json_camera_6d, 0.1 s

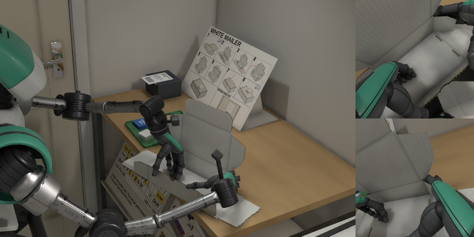R 89 192 1662, -60 12 79, 78 -15 61, 96, tips 17 -37 106, 21 129 107, 4 131 108, -13 131 104, -31 125 83. L -35 174 1710, -22 98 -1, -74 -18 -65, 76, tips 16 0 125, 21 -90 126, 4 -92 125, -12 -90 121, -27 -90 109. Base. Camera 1834, 2 -88 -48
{"right": {"position": [0.089, 0.192, 1.662], "rotation": [-0.192, -0.981, 0.008, 0.777, -0.147, 0.612], "gripper": 0.096, "thumb": [0.017, -0.037, 0.106], "index": [0.021, 0.129, 0.107], "middle": [0.004, 0.131, 0.108], "ring": [-0.013, 0.131, 0.104], "little": [-0.031, 0.125, 0.083]}, "left": {"position": [-0.035, 0.174, 1.710], "rotation": [0.634, 0.134, -0.762, -0.741, -0.175, -0.648], "gripper": 0.076, "thumb": [0.016, 0.000, 0.125], "index": [0.021, -0.090, 0.126], "middle": [0.004, -0.092, 0.125], "ring": [-0.012, -0.090, 0.121], "little": [-0.027, -0.090, 0.109]}, "base": [0.000, 0.000, 0.000]}

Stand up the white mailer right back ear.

{"right": {"position": [0.088, 0.197, 1.665], "rotation": [-0.230, -0.973, -0.017, 0.777, -0.194, 0.598], "gripper": 0.096, "thumb": [0.015, -0.037, 0.106], "index": [0.022, 0.128, 0.108], "middle": [0.004, 0.131, 0.108], "ring": [-0.013, 0.130, 0.105], "little": [-0.031, 0.125, 0.083]}, "left": {"position": [-0.036, 0.180, 1.714], "rotation": [0.642, 0.130, -0.756, -0.732, -0.191, -0.654], "gripper": 0.056, "thumb": [0.016, -0.011, 0.126], "index": [0.021, -0.088, 0.127], "middle": [0.004, -0.091, 0.125], "ring": [-0.013, -0.090, 0.121], "little": [-0.027, -0.091, 0.109]}, "base": [0.000, 0.000, 0.000]}
